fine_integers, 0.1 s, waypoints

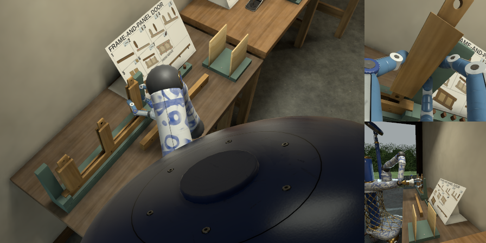R 517 -282 210, 100 3 -4, 3 -100 0, 45, tips 0 -37 147, 21 17 144, -21 17 144. Base. Camera -117 275 1242, 35 -45 -82, -79 -61 0
51683,-28220,21005,-22526,-317,-21604,4488,0,-3700,14667,2051,1748,14400,-2118,1734,14388,0,0,0

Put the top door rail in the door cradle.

51610,-28285,20699,-21929,-660,-21742,3060,0,-2119,14181,1558,683,14045,-1599,772,14055,-2,14,1
